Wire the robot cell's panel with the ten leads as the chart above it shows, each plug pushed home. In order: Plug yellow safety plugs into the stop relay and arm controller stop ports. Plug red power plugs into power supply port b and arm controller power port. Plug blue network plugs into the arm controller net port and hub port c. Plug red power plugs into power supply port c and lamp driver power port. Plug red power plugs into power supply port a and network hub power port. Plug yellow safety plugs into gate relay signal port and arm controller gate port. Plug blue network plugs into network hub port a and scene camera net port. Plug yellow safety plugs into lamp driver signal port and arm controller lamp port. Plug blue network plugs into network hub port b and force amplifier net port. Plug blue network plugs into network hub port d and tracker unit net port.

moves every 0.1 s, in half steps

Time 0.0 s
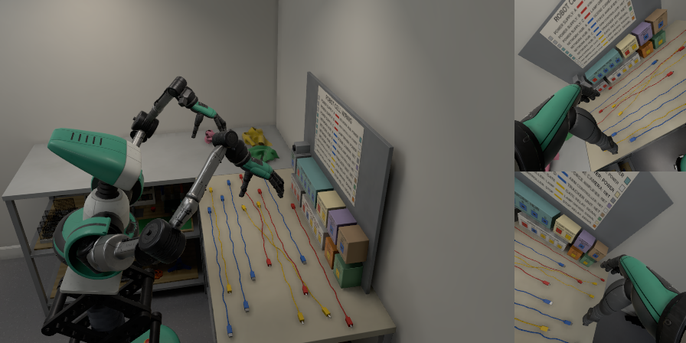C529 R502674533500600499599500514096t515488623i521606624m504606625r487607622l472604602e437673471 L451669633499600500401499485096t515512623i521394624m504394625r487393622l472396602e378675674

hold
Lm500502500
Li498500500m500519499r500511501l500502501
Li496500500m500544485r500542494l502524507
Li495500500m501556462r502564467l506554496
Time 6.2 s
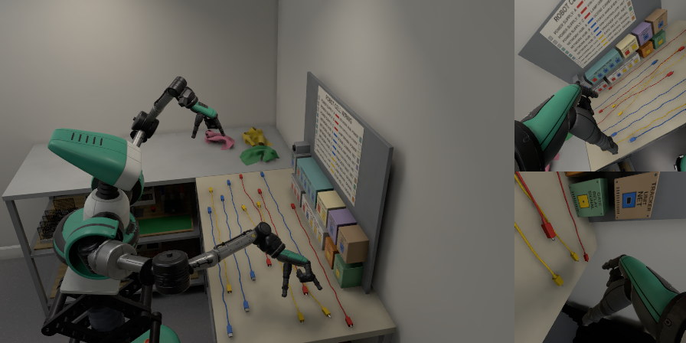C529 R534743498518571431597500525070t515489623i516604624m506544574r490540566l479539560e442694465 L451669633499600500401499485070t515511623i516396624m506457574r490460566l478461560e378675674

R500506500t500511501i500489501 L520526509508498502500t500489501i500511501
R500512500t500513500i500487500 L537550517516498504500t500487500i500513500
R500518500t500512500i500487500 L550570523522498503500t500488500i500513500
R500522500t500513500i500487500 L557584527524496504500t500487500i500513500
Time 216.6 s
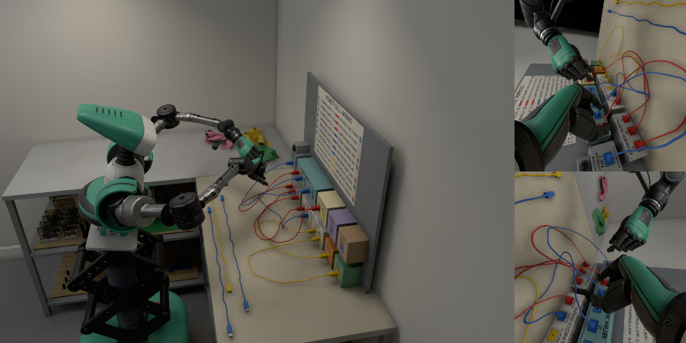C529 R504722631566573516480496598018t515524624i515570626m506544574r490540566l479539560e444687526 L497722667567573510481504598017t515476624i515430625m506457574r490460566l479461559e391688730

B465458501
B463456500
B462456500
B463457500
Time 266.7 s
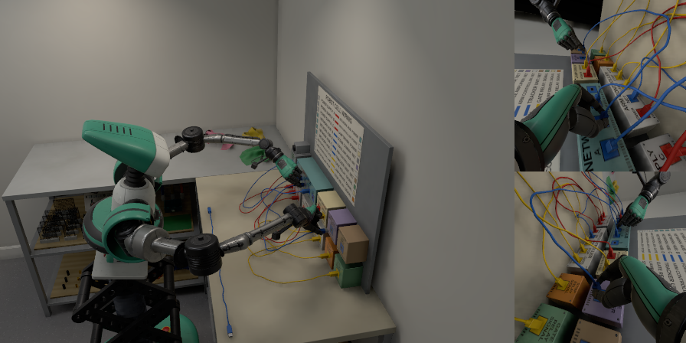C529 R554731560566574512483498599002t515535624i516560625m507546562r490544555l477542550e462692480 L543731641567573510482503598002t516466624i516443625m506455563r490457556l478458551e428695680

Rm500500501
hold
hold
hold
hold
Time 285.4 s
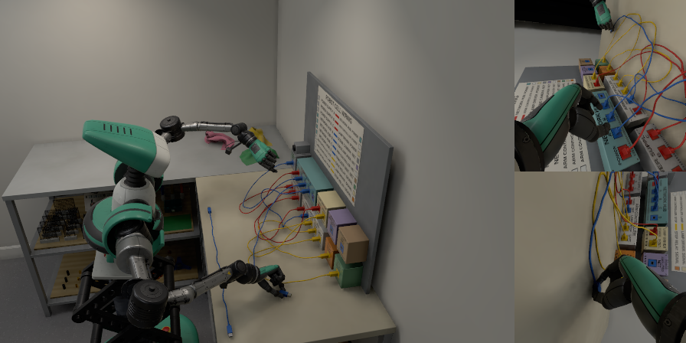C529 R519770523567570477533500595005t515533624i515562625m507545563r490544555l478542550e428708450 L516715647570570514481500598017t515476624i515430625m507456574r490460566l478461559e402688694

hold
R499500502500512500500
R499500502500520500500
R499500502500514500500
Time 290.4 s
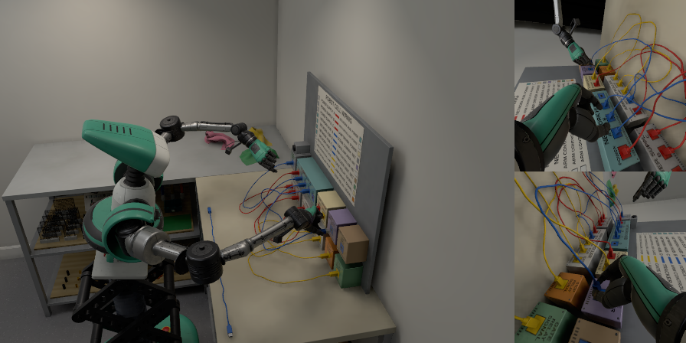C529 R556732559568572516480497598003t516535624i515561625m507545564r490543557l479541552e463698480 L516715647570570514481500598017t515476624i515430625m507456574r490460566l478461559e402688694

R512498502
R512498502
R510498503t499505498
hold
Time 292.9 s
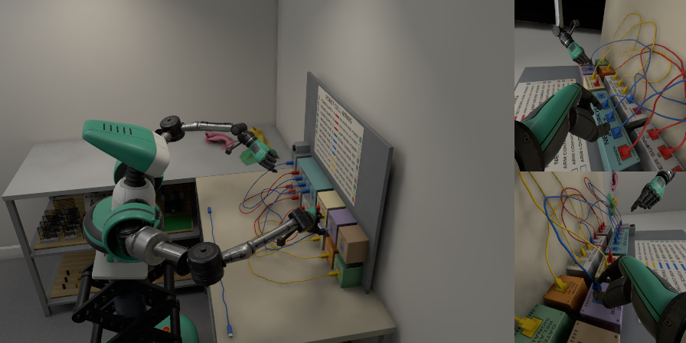C529 R554732559566572523470497595003t513534624i516560625m507545564r490542557l478541552e463700480 L516715647570571514481500598017t515476624i515430625m507456574r490460566l478461559e402688694

hold
hold
hold
Rt502506498m500500501
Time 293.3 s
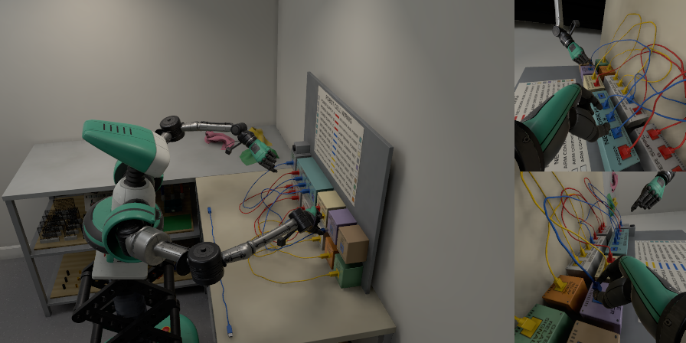C529 R554731559566572523470497595003t513535624i516561625m507545564r490542557l478541552e463700480 L516715647570570514481500598017t515476624i515430625m507456574r490460566l478461559e402688694

hold
hold
hold
R499498502499508502500
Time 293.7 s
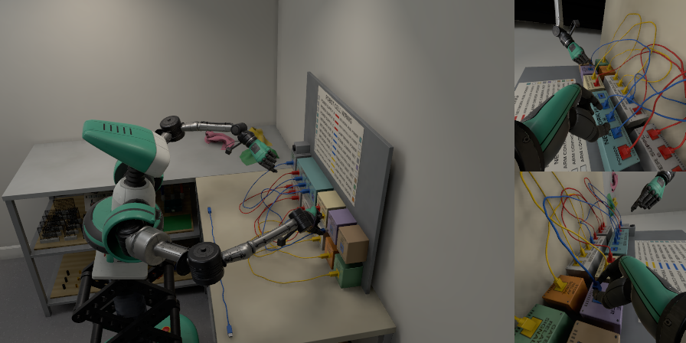C529 R555732559566572523470497595003t514535624i516561625m507545565r490542557l478541552e463700480 L516715647570570514481500598017t515476624i515430625m507456574r490460566l478461559e402688694

R501498504501516504500
R502498507501518504500
R506498506499516504500
R509500505
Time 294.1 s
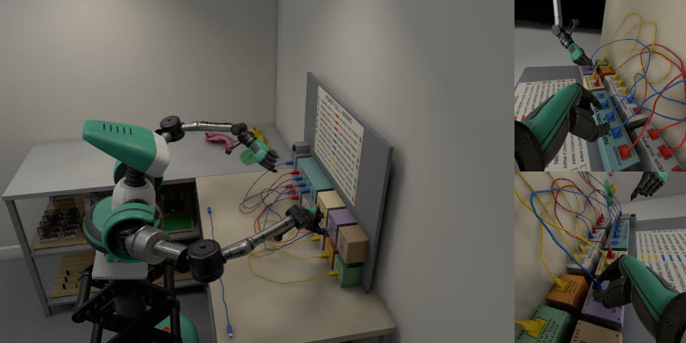C529 R555731560566574515482496598003t514535624i516561625m507545565r490542557l478541552e463698480 L516715647570570514481500598017t515476624i515430625m507456574r490460566l478461559e402688694

R511498504
R511502504
R510500501
R508498501
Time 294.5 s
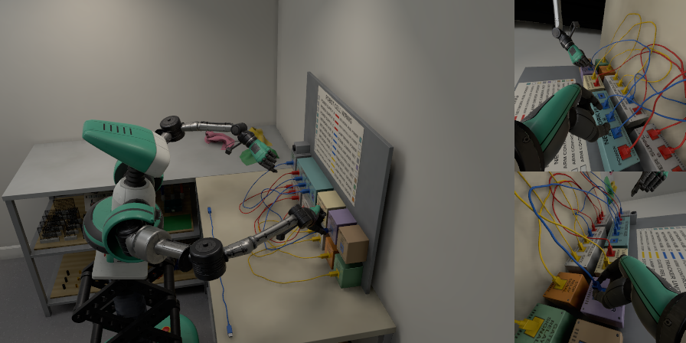C529 R558732560566574514482497598003t515535624i516561625m507545565r490542557l478541552e464698483 L516715647570570514481500598017t515476624i515430625m507456574r490460566l478461559e402688694

R506498500
Rt501506498i500494498l501500500
Rt501508498i500493498m500500499
Rt501510497i501491497r500501499
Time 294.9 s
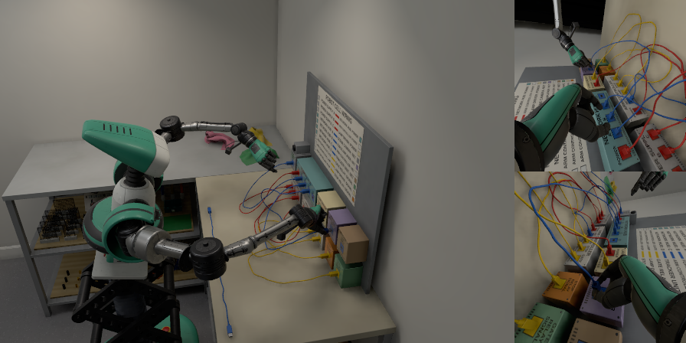C529 R558732560566574514482497598002t516535624i516561624m507545564r490542557l478541552e465698483 L516715647570570514481500598017t515476624i515430625m507456574r490460566l478461559e402688694

Rt500511497i501490497l500501499
Rt500512496i502488496m500500499
Rt500514496i502487496
hold
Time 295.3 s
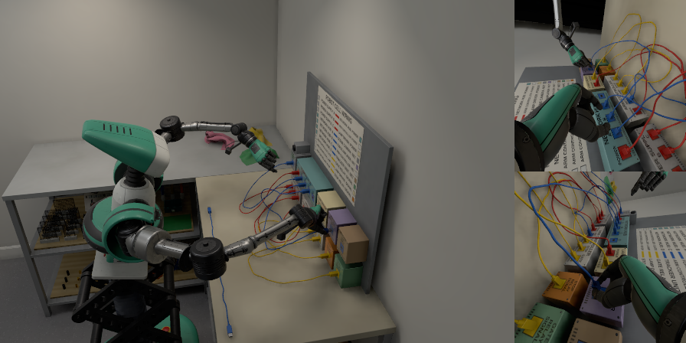C529 R558732561566574514482497598002t516536624i516560625m507545563r490543556l478542551e465698483 L516715647570570514481500598017t515476624i515430625m507456574r490460566l478461559e402688694

hold
hold
hold
hold
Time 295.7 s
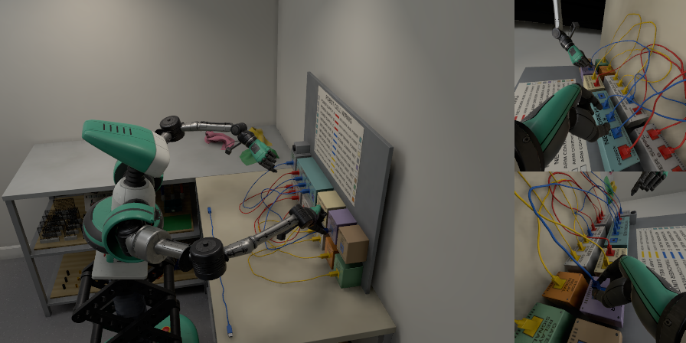C529 R558732561566574514482497598002t517536624i516561625m507545563r490543556l478542551e465698483 L516715647570570514481500598017t515476624i515430625m507456574r490460566l478461559e402688694

hold
hold
Rt499513495i502486495
hold
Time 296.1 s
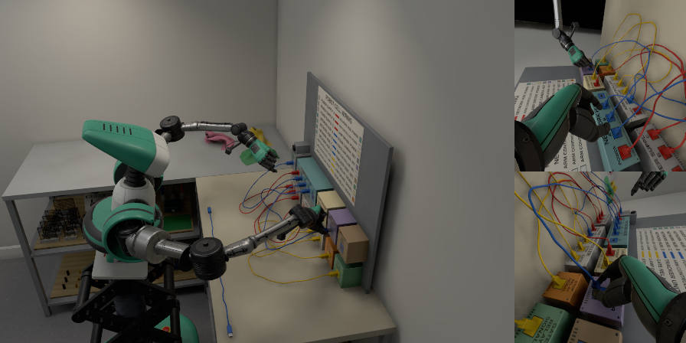C529 R558732561566574514482497598002t516536624i516561625m507545563r490543556l478542551e465698483 L516715647570570514481500598017t515476624i515430625m507456574r490460566l478461559e402688694

hold
hold
hold
hold
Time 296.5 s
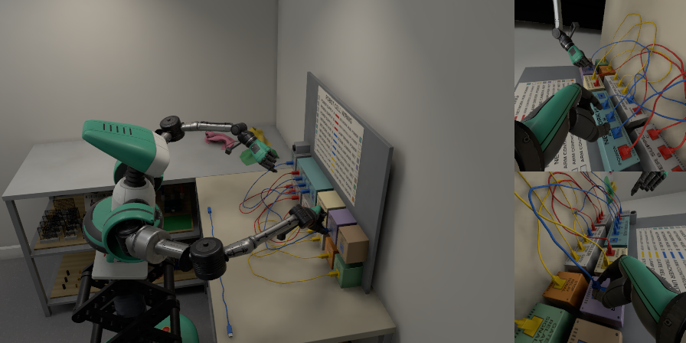C529 R558732561566574514482497598002t516536624i516561625m507545563r490543556l478542551e465698483 L516715647570570514481500598017t515476624i515430625m507456574r490460566l478461559e402688694

hold
hold
hold
hold
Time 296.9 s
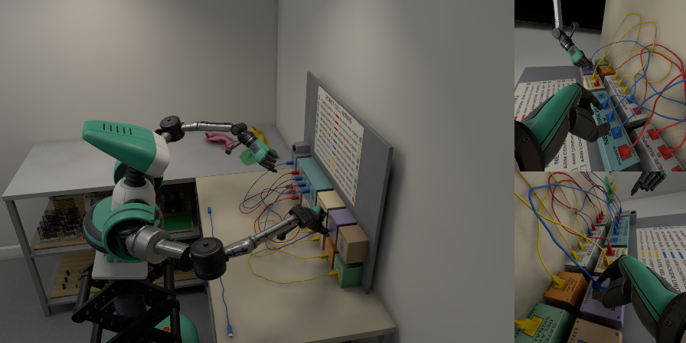C529 R558732561566574514482497598002t516536624i516561625m507545563r490543556l478542551e465698483 L516715647570570514481500598017t515476624i515430625m507456574r490460566l478461559e402688694

hold
hold
hold
hold
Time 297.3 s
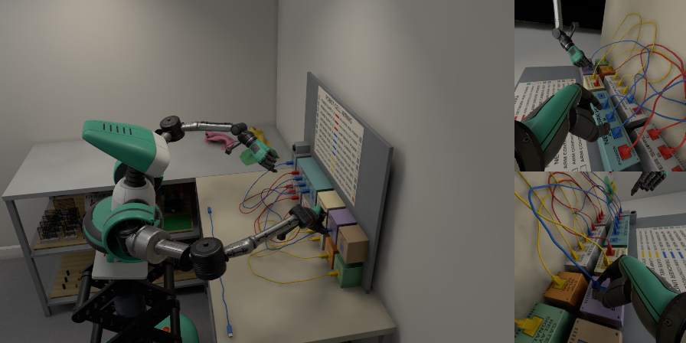C529 R558732560566574514482497598002t516536624i516561625m507545563r490543556l478542551e465698483 L516715647570570514481500598017t515476624i515430625m507456574r490460566l478461559e402688694

Rt498513496
hold
hold
hold
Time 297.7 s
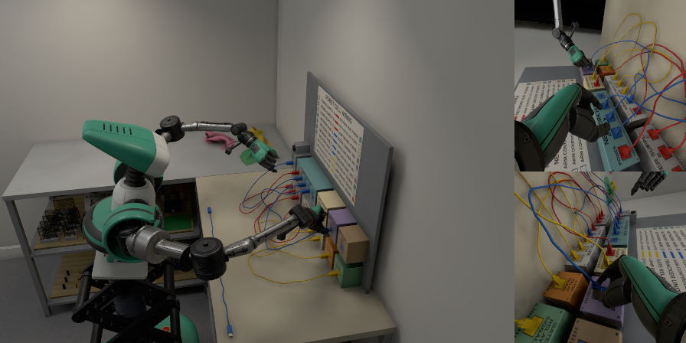C529 R558732560566574514482497598002t513536624i516560625m507545563r490543556l478542551e465698483 L516715647570570514481500598017t515476624i515430625m507456574r490460566l478461559e402688694

hold
Rt502509497i502490497
Rt503510497
Rt503511496i502489496
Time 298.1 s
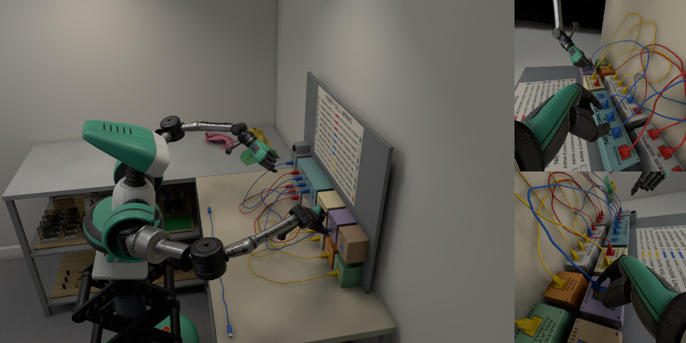C529 R558732561566574514482497598002t514535624i516560625m507545563r490543556l478542551e465698483 L516715647570570514481500598017t515476624i515430625m507456574r490460566l478461559e402688694

Rt502507498i501493498
Rt500505499i500495499
Rm500500501l501499501
Rr500499501
Rt501506498
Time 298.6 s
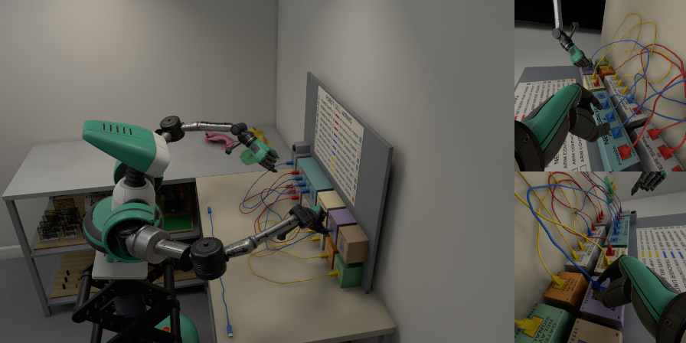C529 R558732561566574514482497598003t513535624i516561625m507545563r490543556l479541551e465698483 L516715647570570514481500598017t515476624i515430625m507456574r490460566l478461559e402688694

hold
hold
hold
hold
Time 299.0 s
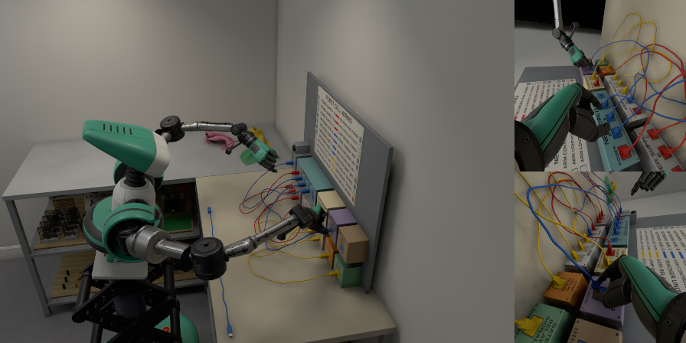C529 R558732561566574514482497598003t514535624i516561625m507545564r490542557l479541552e465698483 L516715647570570514481500598017t515476624i515430625m507456574r490460566l478461559e402688694

hold
hold
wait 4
Rt502505499i501494498m500500501
hold
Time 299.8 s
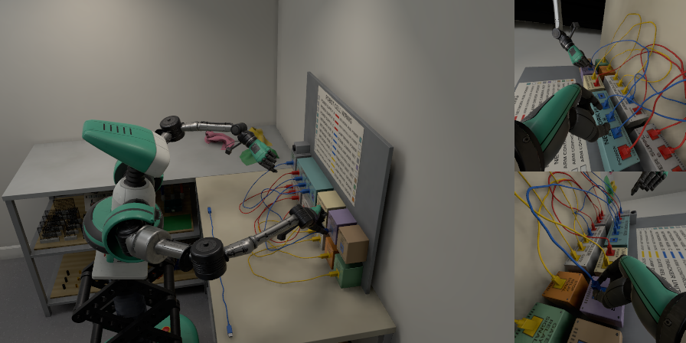C529 R558732561566574514482497598003t514535624i516560625m507544564r490542557l479541552e465698483 L516715647570570514481500598017t515476624i515430625m507456574r490460566l478461559e402688694

hold
hold
R496498501t501508498i501494498
R492498499i501493498m500500499
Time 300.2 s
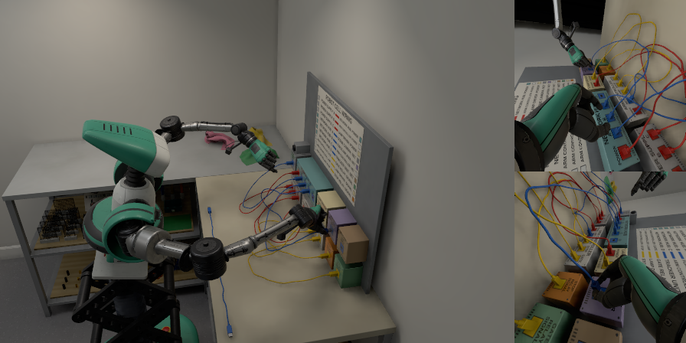C529 R558732561566574514482497598003t515535624i516561625m507545564r490542557l479541552e465698483 L516715647570570514481500598017t515476624i515430625m507456574r490460566l478461559e402688694

R488498498t501509497i501492497r499501499
R486498498l500501499
R486498498
R489498496
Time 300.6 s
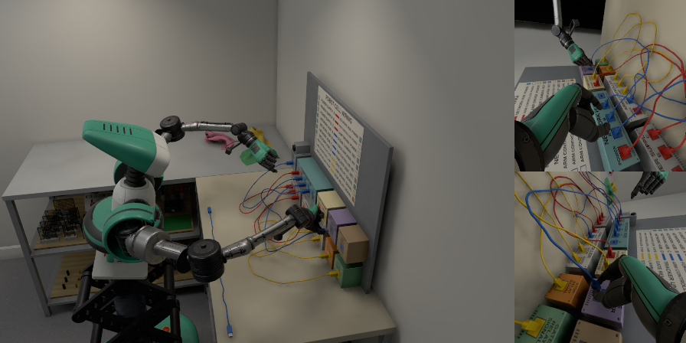C529 R555731560566574514482497598002t515535624i516561625m507544564r490543556l478542551e463698480 L516715647570570514481500598017t515476624i515430625m507456574r490460566l478461559e402688694

R492500499
R496500499
hold
hold
hold
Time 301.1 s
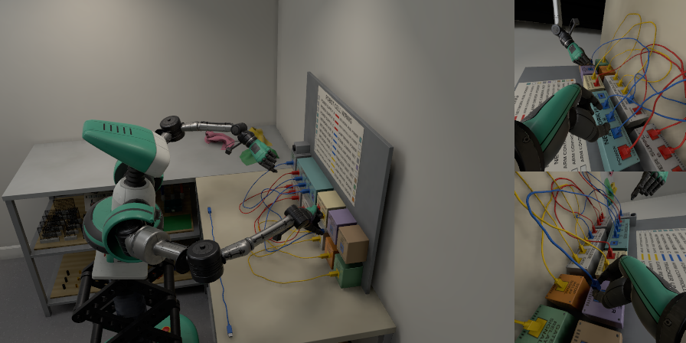C529 R555732560566574514482497598002t515535624i516561624m507544564r490543556l478542551e463698480 L516715647570571514481500598017t515476624i515430625m507456574r490460566l478461559e402688694

R505496497499498502500
R511496497497494503500
R515496499
R514498502e508496515
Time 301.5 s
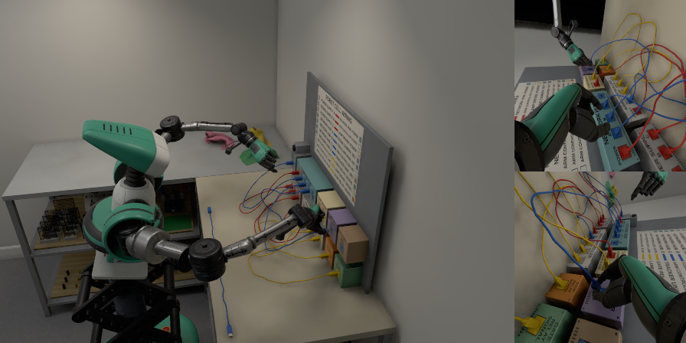C529 R557731560564575515480498598002t515535624i516561624m507544564r490543556l478542551e464698482 L516715647570570514481500598017t515476624i515430625m507456574r490460566l478461559e402688694

R512498502e507494513
R510498503
R508500501
R506500500
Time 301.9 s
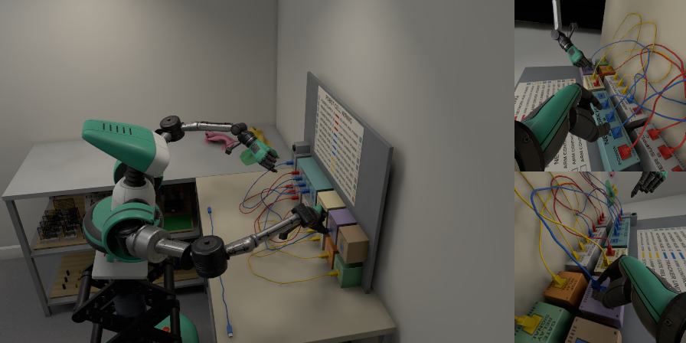C529 R559731560564575515480498598002t515535624i516561625m507544564r490543556l478542551e465698485 L516715647570570514481500598017t515476624i515430625m507456574r490460566l478461559e402688694

hold
hold
hold
R502500501
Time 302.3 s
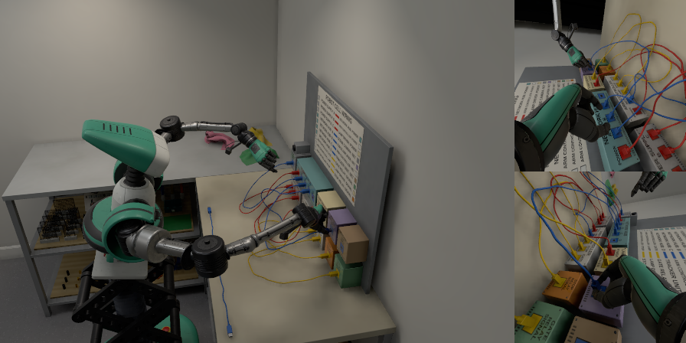C529 R559731560564575515480498598002t515535624i516561624m507544564r490543556l478542551e465698485 L516715647570570514481500598017t515476624i515430625m507456574r490460566l478461559e402688694

R504500499
R506500500t500509497i501490497m500501499
R508502501500502500500t501512497i502488497
Rt501514496i502486496
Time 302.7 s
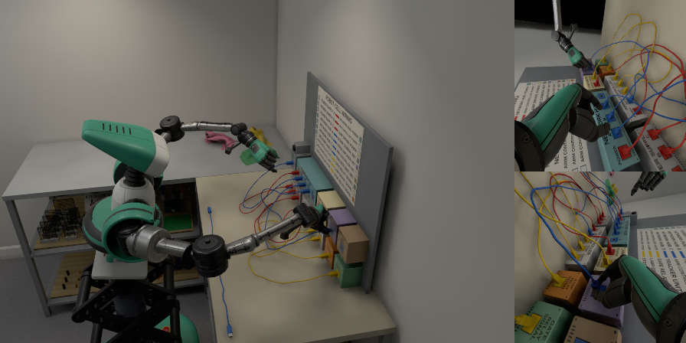C529 R560731560564575515480498598002t515535624i516560625m507545563r490543556l478542551e466698486 L516715647570570514481500598017t515476624i515430625m507456574r490460566l478461559e402688694

Rt501516495i503485495
Rt501518493i503483493
Rt501520492i503481492
hold
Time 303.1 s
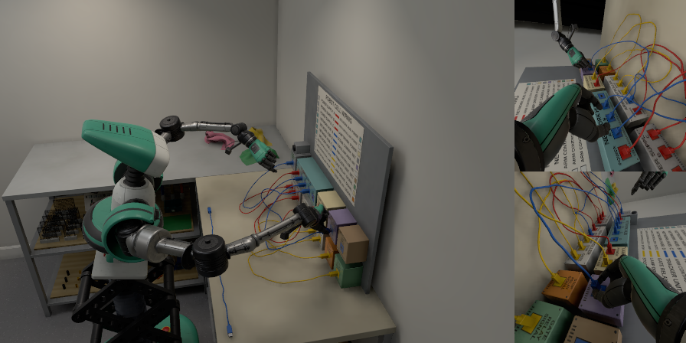C529 R560731560564575515480498598002t515536624i516560625m507545563r490543556l478542551e466698486 L516715647570570514481500598017t515476624i515430625m507456574r490460566l478461559e402688694

R504500499t502522491i503478491
R511502499t503531485i506469485
R517502499500502500500t504533484i507468484
R519504500i507468483
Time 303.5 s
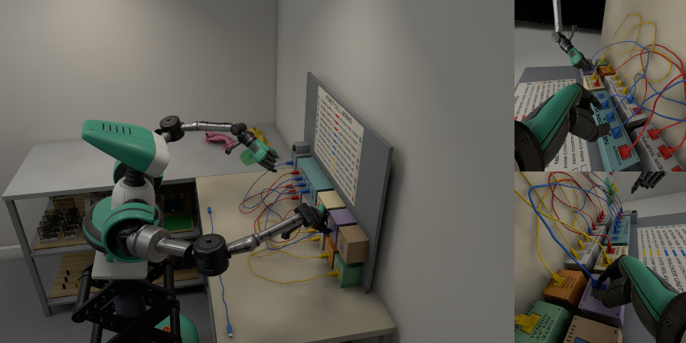C529 R561731560564576514481498598001t516537624i516560625m507545563r490543556l478542551e467698487 L516715647570570514481500598017t515476624i515430625m507456574r490460566l478461559e402688694

R521502498
R523504495
R525504493
R525504495
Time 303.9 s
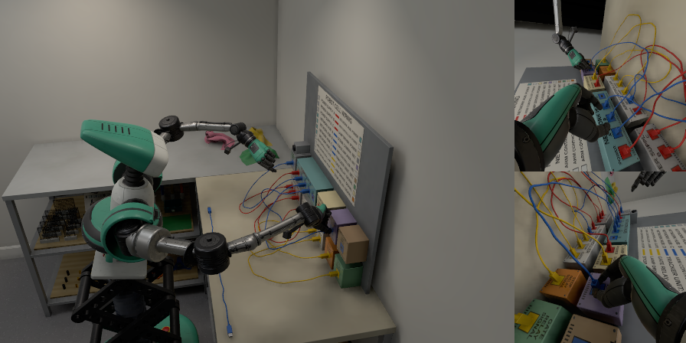C529 R562731561564576515480498598001t517537624i516560625m507545563r490543556l478542551e467698489 L515714647570570514481500598017t515476624i515430625m507456574r490460566l478461559e402688694

R520504498
R515504499
R515506499
Rt503533483
R516508497
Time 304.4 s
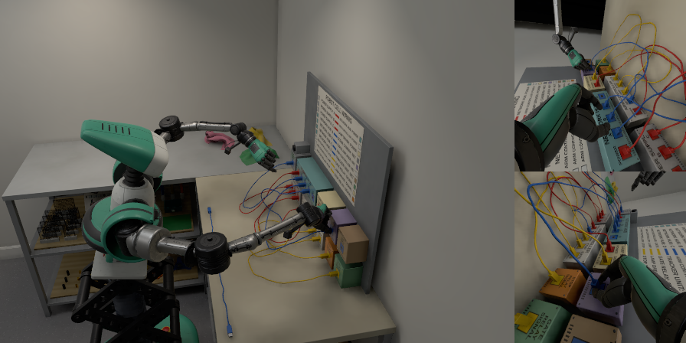C529 R563731561564576515480498598000t517537624i516560625m507545563r490543556l478542551e468698489 L515714647570570514481500598017t515476624i515430625m507456574r490460566l478461559e402688694

hold
R516506495
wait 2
R508504496
R501502498
R496500499
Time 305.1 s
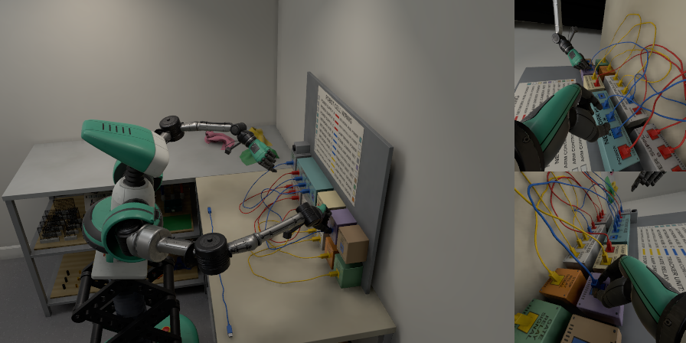C529 R562731561564575514481498598001t517537624i516560625m507545563r490543556l478542551e467698488 L516715647570570514481500598017t515476624i515430625m507456574r490460566l478461559e402688694

R492498498
R492498498
Rt504530486i506471486r500500499
Rt505533483i507468483
hold
